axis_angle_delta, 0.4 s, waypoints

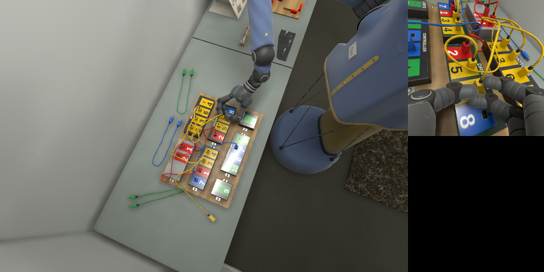R 686 145 913, 59 45 -67, 73 -66 19, 0, tips 0 -9 157, 15 20 164, -15 -1 156. Base. Camera 724 614 2005, 5 -32 -95, -100 -1 -5

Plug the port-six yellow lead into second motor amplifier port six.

position: -0.1 -0.1 -0.1; rotation: -0.91 0.20 -0.37 2.7; thumb: 0.0 1.1 -0.6; index: 0.0 -1.8 -1.0; middle: 0.0 -0.4 -0.2
base: 0.0 0.0 0.0
